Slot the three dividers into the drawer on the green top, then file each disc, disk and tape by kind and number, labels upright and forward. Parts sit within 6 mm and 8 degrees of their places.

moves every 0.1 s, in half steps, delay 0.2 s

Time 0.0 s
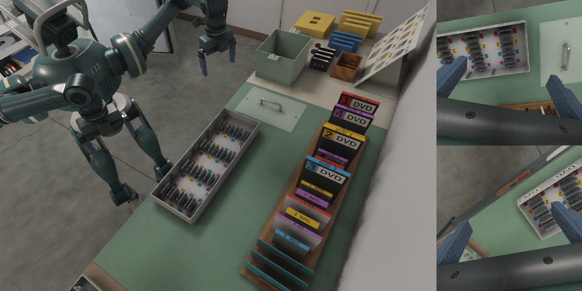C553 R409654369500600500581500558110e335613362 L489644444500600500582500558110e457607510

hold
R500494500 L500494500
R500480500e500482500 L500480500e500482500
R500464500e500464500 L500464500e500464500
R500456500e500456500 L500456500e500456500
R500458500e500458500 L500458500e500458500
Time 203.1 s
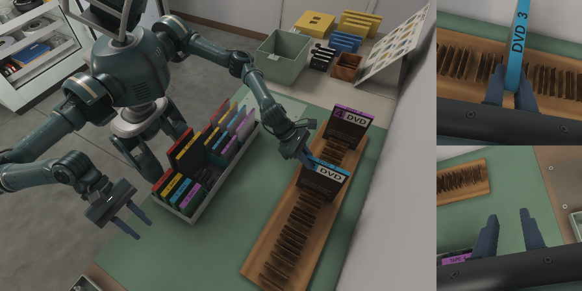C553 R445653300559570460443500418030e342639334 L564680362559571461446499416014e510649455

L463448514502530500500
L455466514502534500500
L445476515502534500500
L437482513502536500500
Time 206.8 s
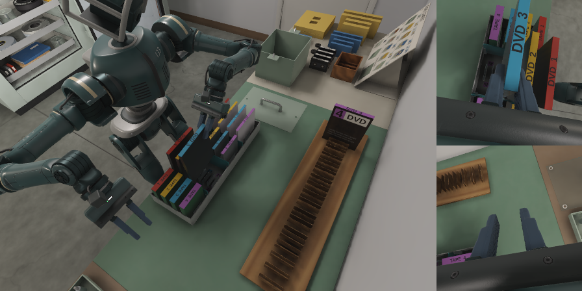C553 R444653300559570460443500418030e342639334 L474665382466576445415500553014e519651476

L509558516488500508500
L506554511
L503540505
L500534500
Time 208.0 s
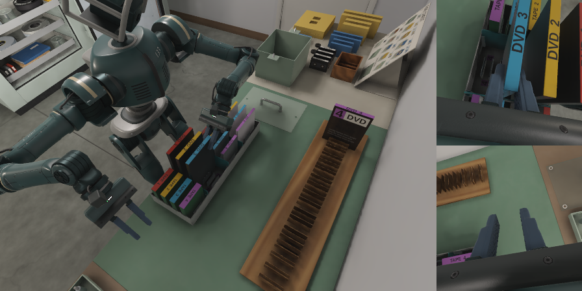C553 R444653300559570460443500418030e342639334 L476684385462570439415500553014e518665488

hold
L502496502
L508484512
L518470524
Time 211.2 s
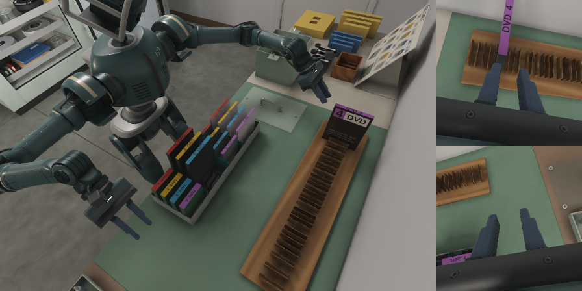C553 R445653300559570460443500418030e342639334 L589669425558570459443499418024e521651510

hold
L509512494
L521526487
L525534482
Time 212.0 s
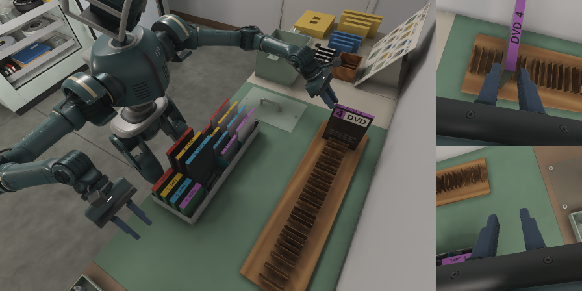C553 R444653300559570460443500418030e342639334 L596676423560570461446499416024e522653504

L519522487
L509512494
hold
hold
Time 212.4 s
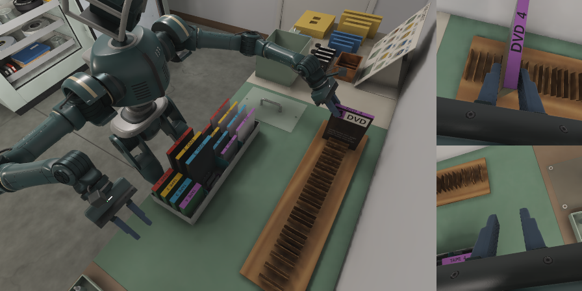C553 R444653300559570460443500418030e342639334 L602682419559570461446499416024e522655497

L500498500500500500476
hold
hold
hold
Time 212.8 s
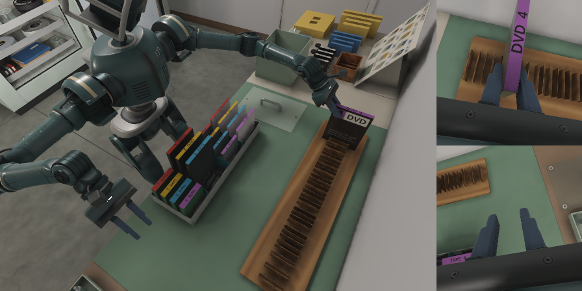C553 R445653300559570460443500418030e342639334 L602683419560570461446499416014e522655497

hold
hold
L495480503
L488456508
L479436513500510500500
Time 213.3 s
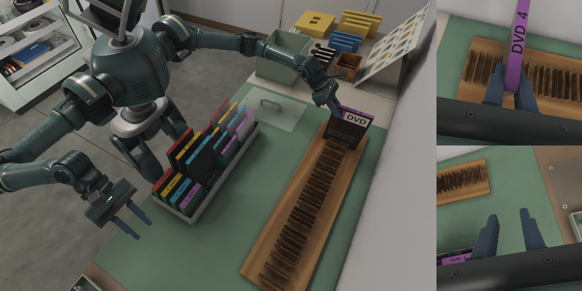C553 R445653300559570460443500418030e342639334 L602682419559570461446499416014e522655497

L469428513502522500500
L457438504502530500500
L443458492502534500500
L427472477502534500500
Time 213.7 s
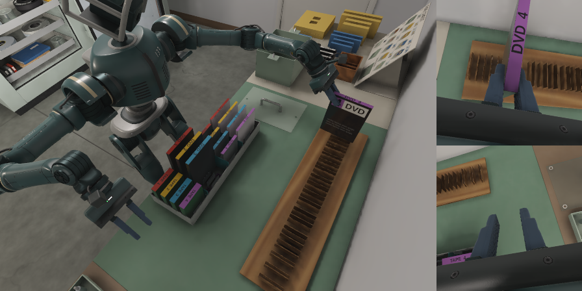C553 R445653300559570460443500418030e342639334 L596668421555570455437500423014e522650502

L413478466502536500500
L405482463502536500500
L399486460502536502500
L400486458502536502500
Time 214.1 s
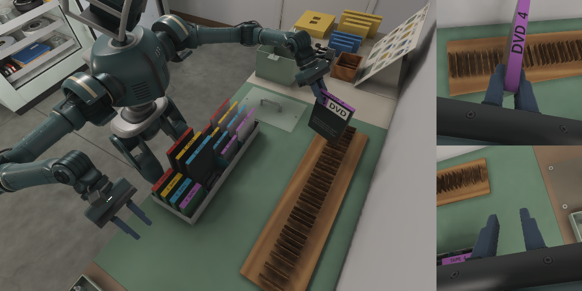C553 R444653300559570460443500418030e342639334 L579662415541571443418501442014e522649507

L398484458502536500500e501494494
L396484459502536500500e502492486
L397484460504536501500e502496478
L397484460502536502500e503494472
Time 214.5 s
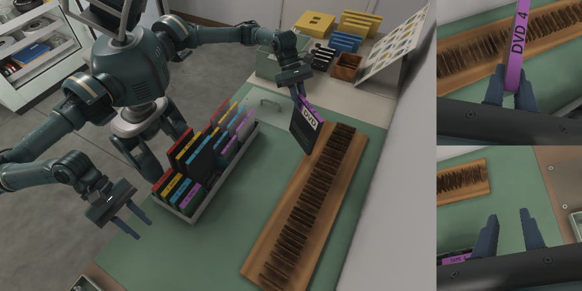C553 R445653300559570460443500418030e342639334 L557658406525572436406502466014e522649507

L399484462502536502500
L397484461502536500500
L397484461502536500500
L397484461502536500500
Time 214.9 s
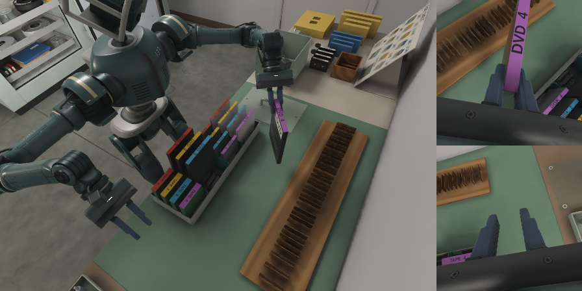C553 R444653300559570460443500418030e342639334 L534655397505574433400502494014e522647501

L397484461502536500500
L397484463502536500500
L399484464502536502500
L400486466502536502500
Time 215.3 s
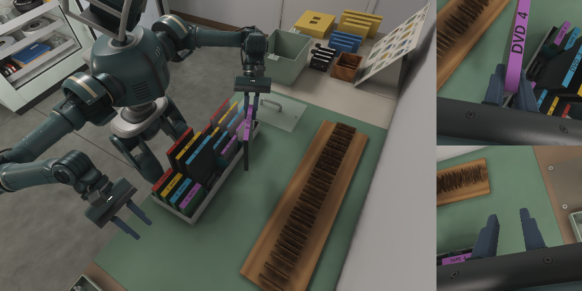C553 R445653300559570460443500418030e342639334 L511652388487575435402502521014e522646490

L400494466502534500500
L416520471502528500500
L437544479502522500500
L466548488500514502500
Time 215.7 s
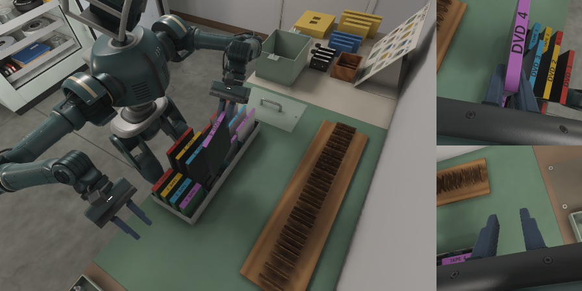C553 R444653300559570460443500418030e342639334 L490650379471576442411501546014e520644477

L489538496
L498522500
L500506500500500500500
hold
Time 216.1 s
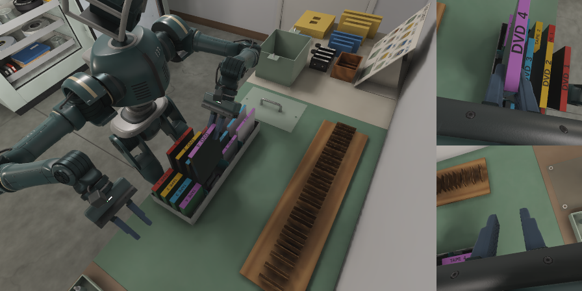C553 R445653300559570460443500418030e342639334 L483660377465576445415500553014e518649472

hold
L500508500
L500518500
L500520500
L500516500
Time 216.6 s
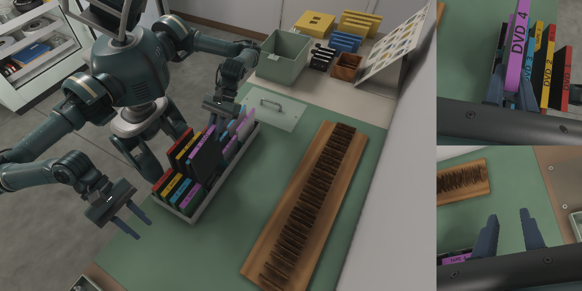C553 R444653300559570460443500418030e342639334 L483660377465576445416500553014e518650473

L498514500
L498512498
L502514502496500501500
L505520509493500505500
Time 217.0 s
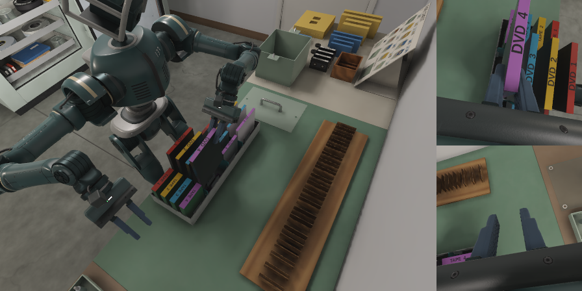C553 R444653300559570460443500418030e342639334 L483664377465576445415500553014e518652473

L510540514490500508500
L511558516488500508500
L506552511
L502538502498500502500
